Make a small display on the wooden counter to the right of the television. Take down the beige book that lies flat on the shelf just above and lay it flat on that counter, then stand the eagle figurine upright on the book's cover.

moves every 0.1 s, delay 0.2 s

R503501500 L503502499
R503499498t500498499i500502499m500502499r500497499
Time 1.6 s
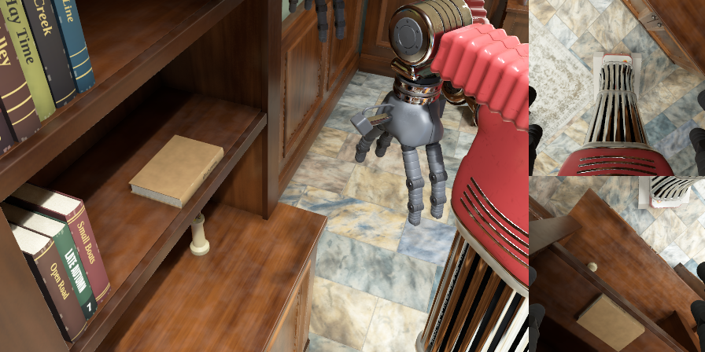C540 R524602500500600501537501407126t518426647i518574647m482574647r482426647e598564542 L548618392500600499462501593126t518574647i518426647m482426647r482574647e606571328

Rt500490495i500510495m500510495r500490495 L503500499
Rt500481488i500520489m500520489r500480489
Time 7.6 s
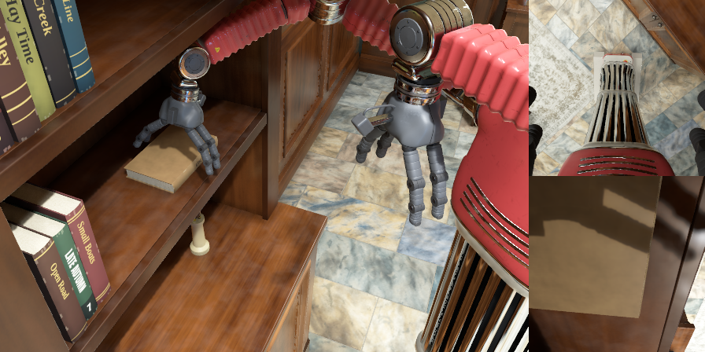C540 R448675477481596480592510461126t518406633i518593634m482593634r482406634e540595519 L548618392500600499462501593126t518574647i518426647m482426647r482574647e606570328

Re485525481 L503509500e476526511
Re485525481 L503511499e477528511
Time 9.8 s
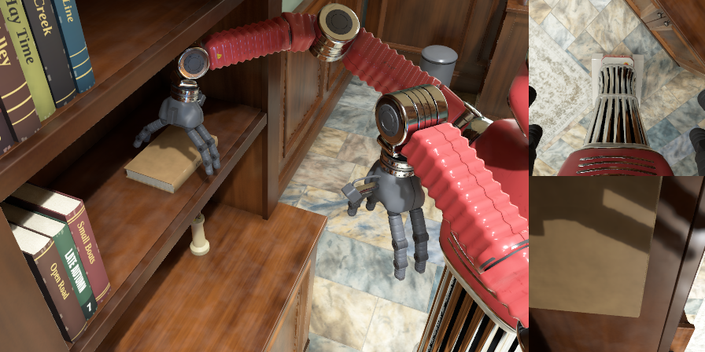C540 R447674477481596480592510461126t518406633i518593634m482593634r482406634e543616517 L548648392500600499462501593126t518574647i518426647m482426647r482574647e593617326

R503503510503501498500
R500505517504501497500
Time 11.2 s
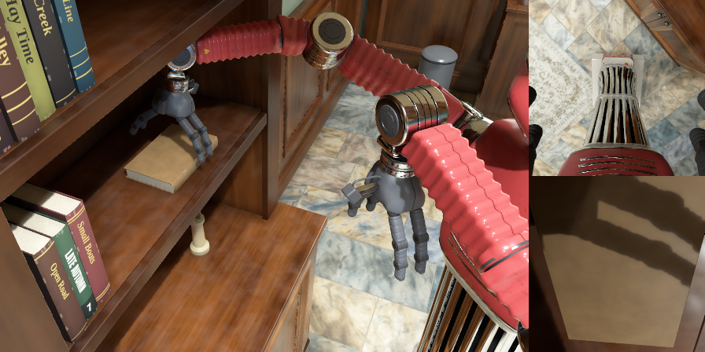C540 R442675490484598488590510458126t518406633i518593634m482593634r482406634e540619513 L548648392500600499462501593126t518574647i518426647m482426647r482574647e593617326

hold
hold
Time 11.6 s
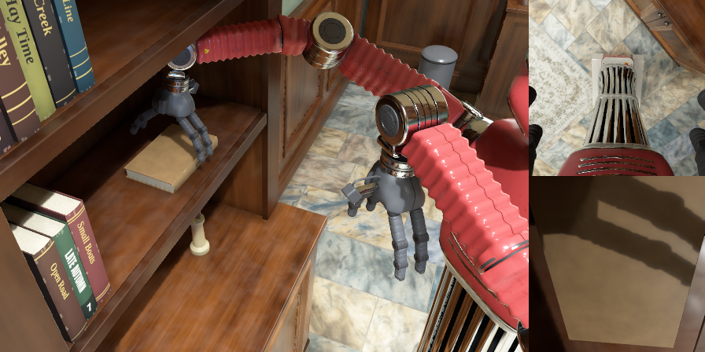C540 R442675490484598488590510458126t518406633i518593634m482593634r482406634e540619513 L548648392500600499462501593126t518574647i518426647m482426647r482574647e593617326

R516523489499496492500t500508507i500491507m500491507r500508505
R517526489499496493500t500511508i500489508m500489508r500510507
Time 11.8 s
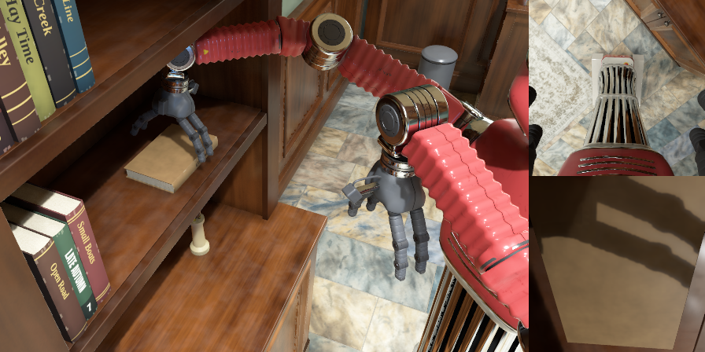C540 R443677490487598488590507458126t518408634i518591635m482591635r482407634e538620512 L548648392500600499462501593126t518574647i518426647m482426647r482574647e593617326

R518526489t500511508i500488508m500488508r500512508
R518522489t500505503i500494503m500494503r500511507
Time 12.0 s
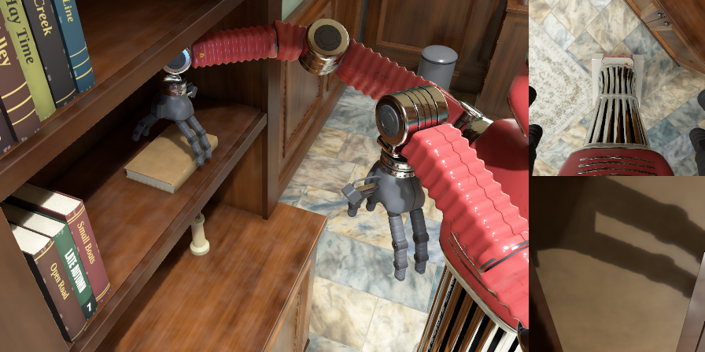C540 R442680490490598486591504458126t518414639i518586640m482586640r482412638e537622511 L548648392500600499462501593126t518574647i518426647m482426647r482574647e593617326

R517515489t500503502i500494503m500494503r500504503
R517512488501496496500t500503501r500504502
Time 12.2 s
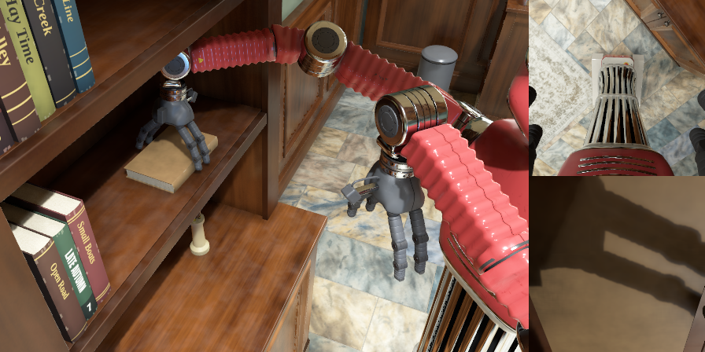C540 R443683490490598486591503458126t518420643i518579644m482579644r482419642e537623511 L548648392500600499462501593126t518574647i518426647m482426647r482574647e593617326

R517511488i500501500r500503502
Rt500499499i500499500m500500501r500501500
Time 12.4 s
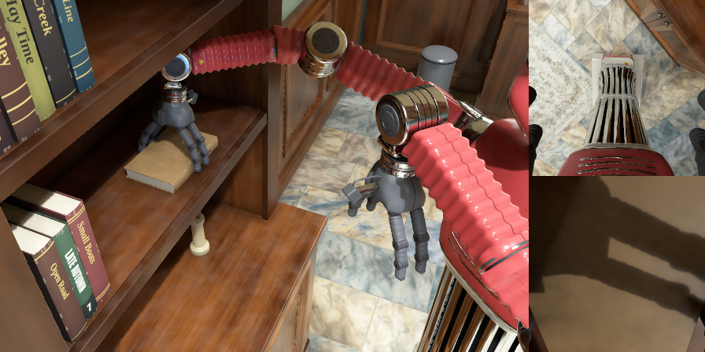C540 R443683490490599486591503458126t518421644i518578644m482577644r482421643e537624511 L548648392500600499462501593126t518574647i518426647m482426647r482574647e593617326

Rt500505502i500487505m500488504r500512505
Rt500518505i500467508m500468507r500531507
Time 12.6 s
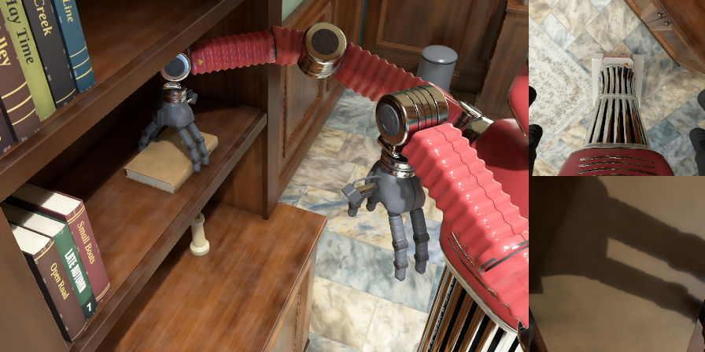C540 R443683490491599486591503458126t518422644i518579644m482577645r482422644e537624511 L548648392500600499462501593126t518574647i518426647m482426647r482574647e593617326

Rt500532507i500448507m500449506r500551507
Rt500533506i500447505m500447504r500555505
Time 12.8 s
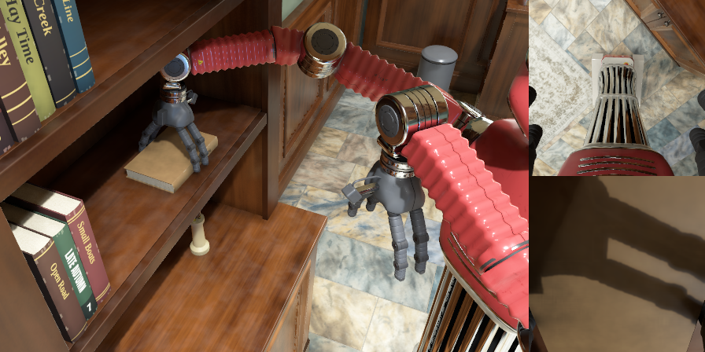C540 R443683490490598486591503458126t518424645i518575645m482574646r482424645e537624511 L548648392500600499462501593126t518574647i518426647m482426647r482574647e593617326

R517510488
R518506488
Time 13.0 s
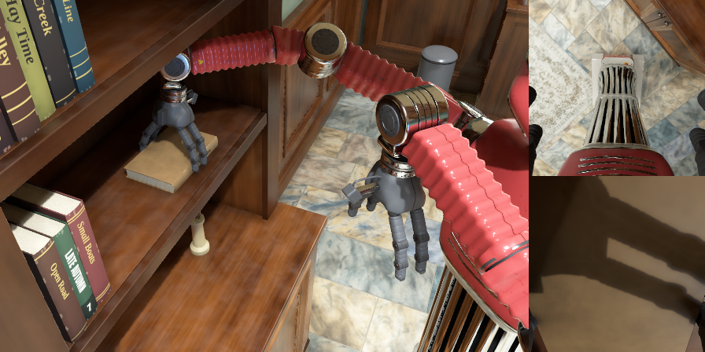C540 R443683490491599486591502458126t518426645i518573646m482572646r482425645e537623511 L548648392500600499462501593126t518574647i518426647m482426647r482574647e593617326

R520501488501497498500
R526495487500498499500
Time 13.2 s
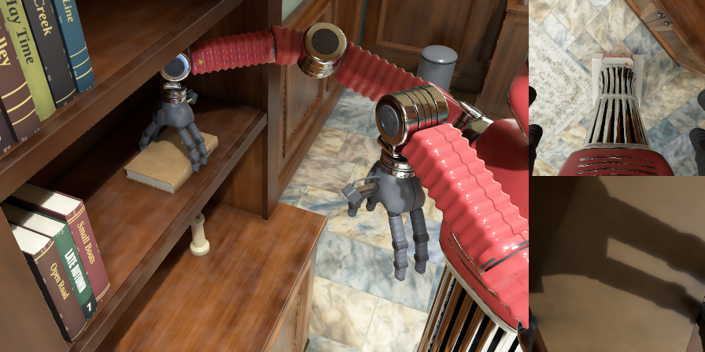C540 R443683490491599486591502458126t518426645i518573646m482572646r482426645e537623511 L548648392500600499462501593126t518574647i518426647m482426647r482574647e593617326

R534493486500498499500
R539492485501499499500
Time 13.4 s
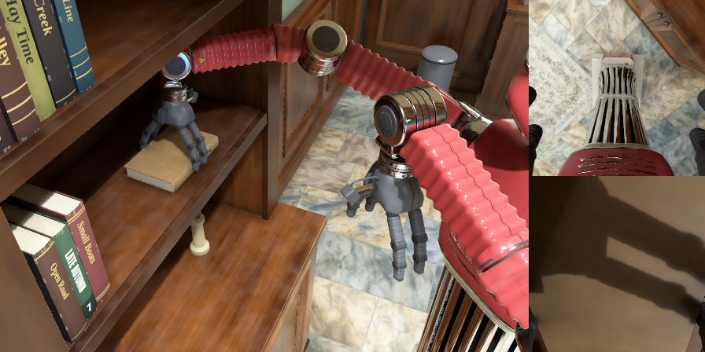C540 R445681489490598485590503457126t518426645i518573646m482572646r482426645e539621514 L547648392500600499462501593126t518574647i518426647m482426647r482574647e593617326

R543495482501499499500
R546498479
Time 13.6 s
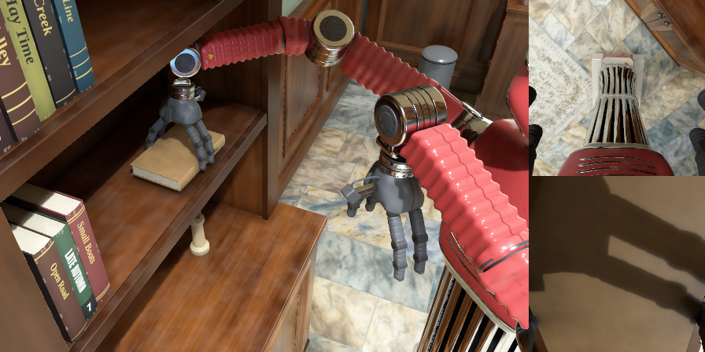C540 R451679487489598485590504457126t518425645i518573646m482572646r482426645e544617519 L548648392500600499462501593126t518574647i518426647m482426647r482574647e593617326

R548498478e505499507
R547494480500501500500
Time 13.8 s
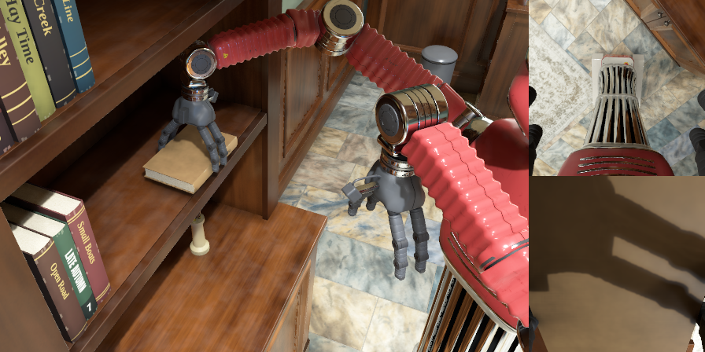C540 R460679483490598486591503458126t518426645i518573646m482572646r482426645e549613524 L548648392500600499462501593126t518574647i518426647m482426647r482574647e593617326

R546494482
R547495482
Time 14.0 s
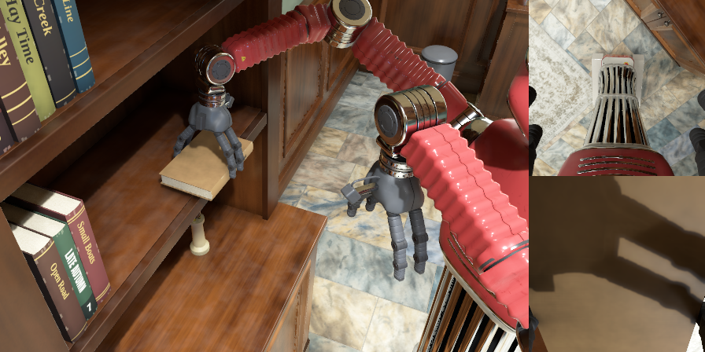C540 R470679478490598486590504458126t518425645i518573646m482572646r482426645e553611529 L548648392500600499462501593126t518574647i518426647m482426647r482574647e593617326

R546496481
R546496480
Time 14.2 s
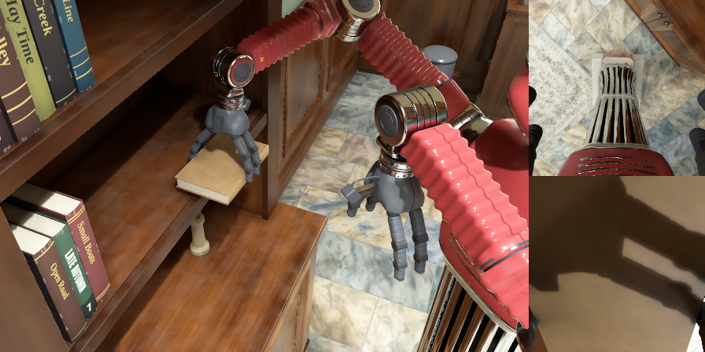C540 R479678475489598486590504457126t518425645i518573646m482572646r482426645e558609532 L548648392500600499462501593126t518574647i518426647m482426647r482574647e593617326

R542496481
R534496485
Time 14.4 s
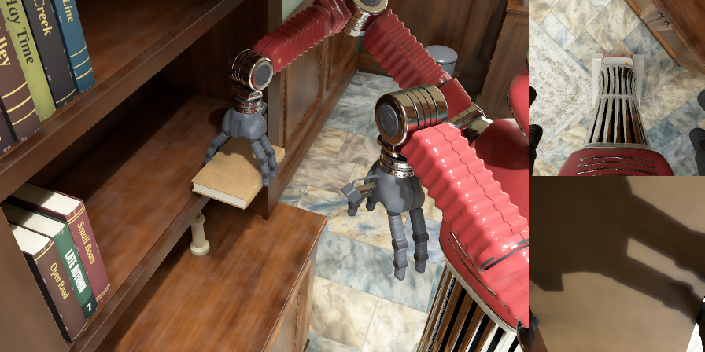C540 R489678471489598486590504457126t518425645i518573646m482572646r482426645e562607534 L548648392500600499462501593126t518574647i518426647m482426647r482574647e593617326

R524497490
R516497494
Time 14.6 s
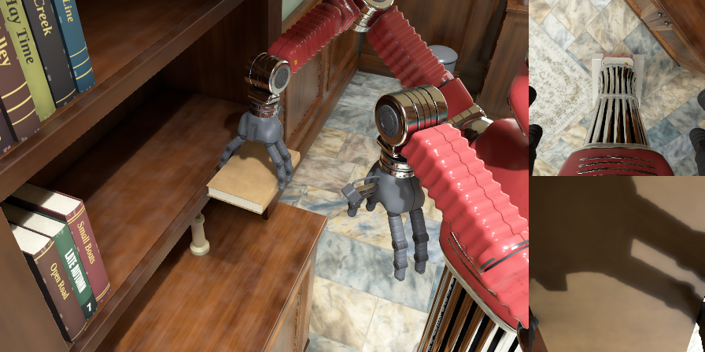C540 R496678467489598486590504457126t518425645i518573646m482572646r482426645e564606535 L548648392500600499462501593126t518574647i518426647m482426647r482574647e593617326

L503500500
hold
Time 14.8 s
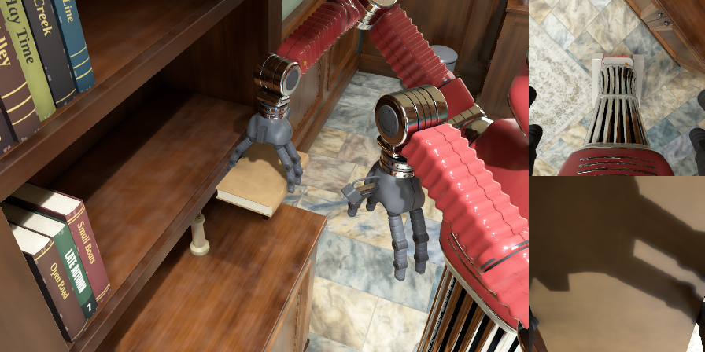C540 R499677466490598486590504457126t518425645i518573646m482572646r482426645e565605535 L548648392500600499462501593126t518574647i518426647m482426647r482574647e593617326

hold
R503499499 L503501500
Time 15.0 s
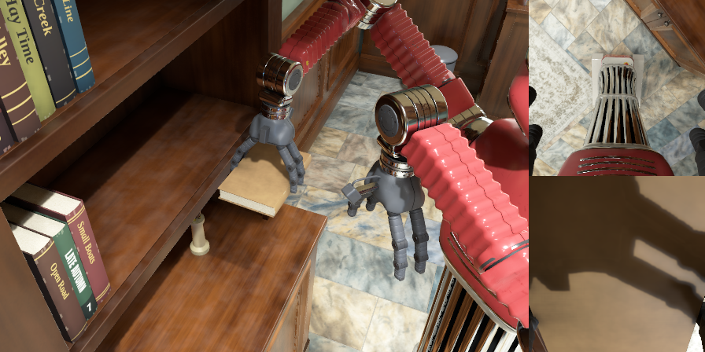C540 R499677466490599486590503457126t518425645i518573646m482572646r482426645e565605535 L548648392500600499462501593126t518574647i518426647m482426647r482574647e593617326

R503503499e487506489 L503505500e487512513
R504509500i500450505e489508487 L503511500e486521513
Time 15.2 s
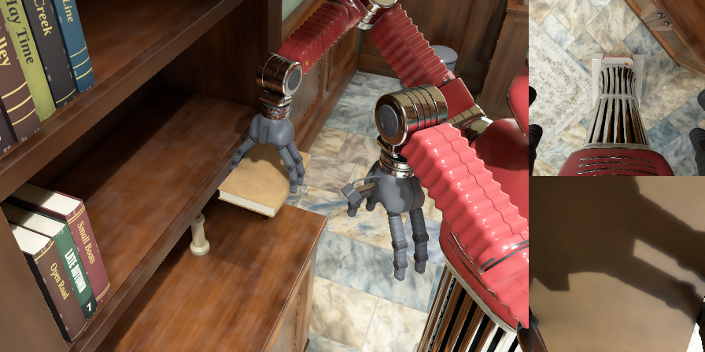C540 R499677466490599486590503457126t518425645i518573646m482572646r482426645e565605535 L548648392500600499462501593126t518574647i518426647m482426647r482574647e593617326

R503514500e490512485 L503517499e486528513
R503519499e489516485 L503522499e486531512
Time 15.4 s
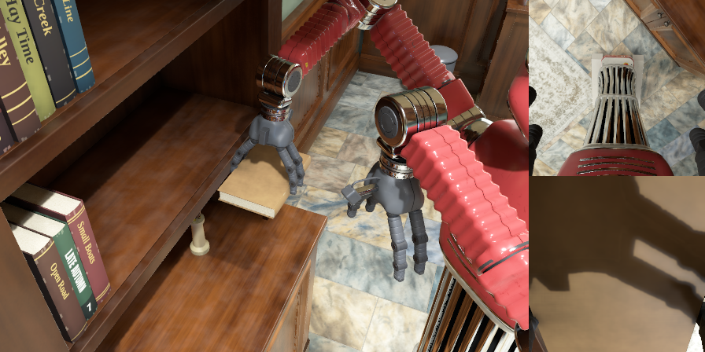C540 R500680466490599486590503457126t518425645i518573646m482572646r482426645e566606534 L548650392500600499462501593126t518574647i518426647m482426647r482574647e592621326

R503523499e487518485 L503526499e486533511
R503524499e486520486 L503526499e487531511
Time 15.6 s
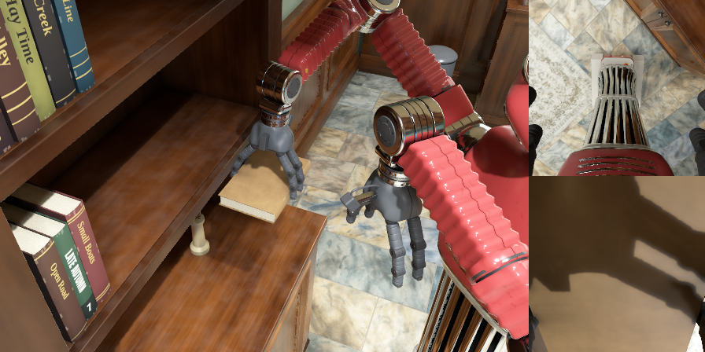C540 R499684466490599486590503457126t518425645i518573646m482572646r482426645e567608533 L548655392500600499462501592126t518574647i518426647m482426647r482574647e592626326

R503520499e486521487 L503523500e488529511
R504519499e486523488 L504522500e488529512
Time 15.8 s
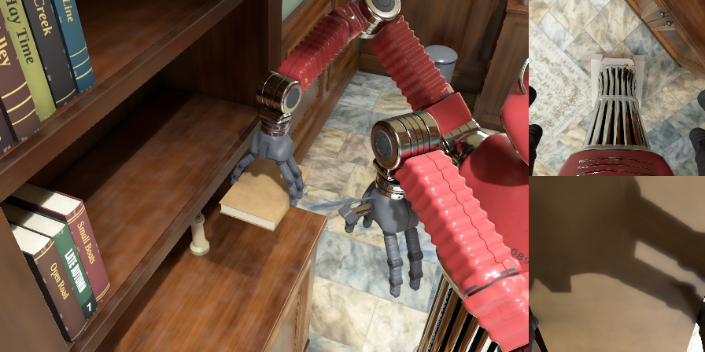C540 R499690466490599486590503457126t518425645i518573646m482572646r482426645e567611532 L547661392500600499462501593126t518574647i518426647m482426647r482574647e591632325

R503519500e486524489 L503521500e488529512
R502518499e485524489 L503521500e488528512
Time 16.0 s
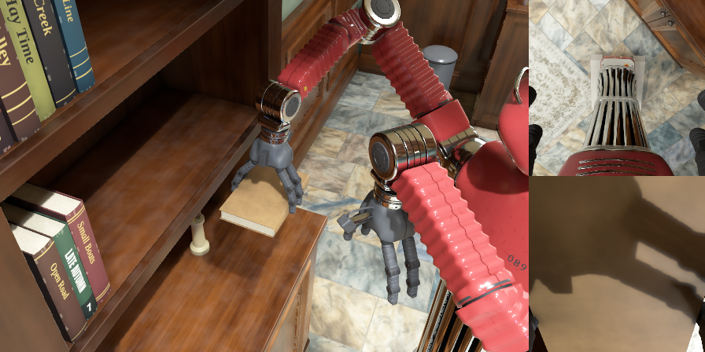C540 R499695466490599486590503457126t518426645i518573646m482572646r482426645e568615531 L548666392500600499462501593126t518574647i518426647m482426647r482574647e590638325

R503521499e484524489 L503523500e488529511
R503519499e485523490 L503521499e488527511
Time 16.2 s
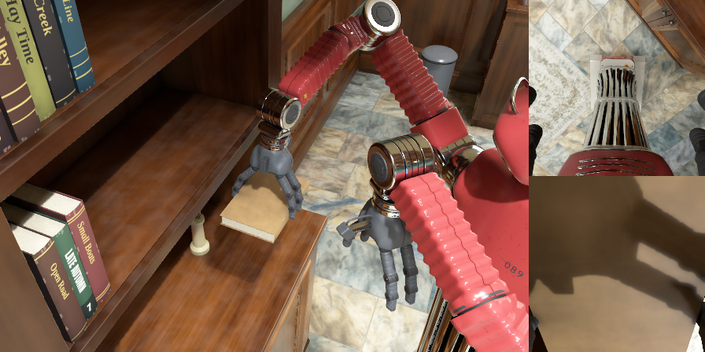C540 R499700466490598486590503457126t518426645i518573646m482572646r482426645e568619530 L548670392500600499462501593126t518574647i518426647m482426647r482574647e590643325

R503516499e485523490 L503519499e489525511
R503517499e485524490 L503520500e489526511
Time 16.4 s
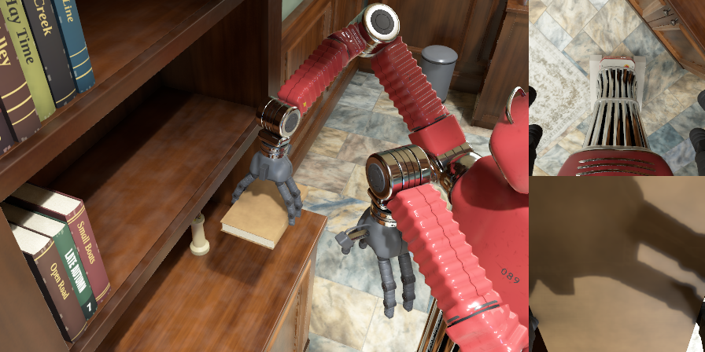C540 R499705466490599486590503457126t518425645i518573646m482572646r482426645e568623530 L548675392500600499462501592126t518574647i518426647m482426647r482574647e589648325

R503518500e485524490 L503520500e488527511
R503519500e485523490 L503521500e488528511
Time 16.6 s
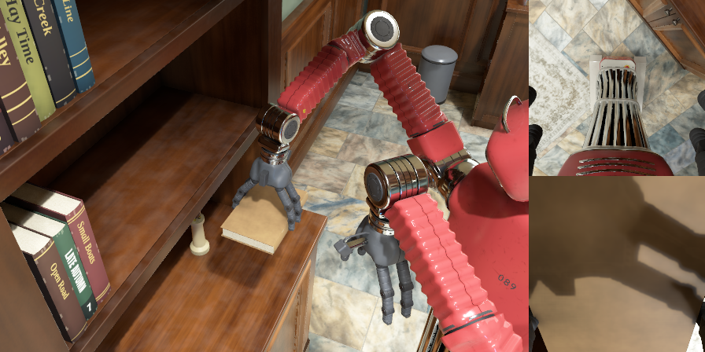C540 R499709466490599486590503457126t518425645i518573646m482572646r482426645e568626529 L548680392500600499462501593126t518574647i518426647m482426647r482574647e588653325

R503518499e485523490 L503521500e488527510
R503516499e485522490 L503519499e489526511
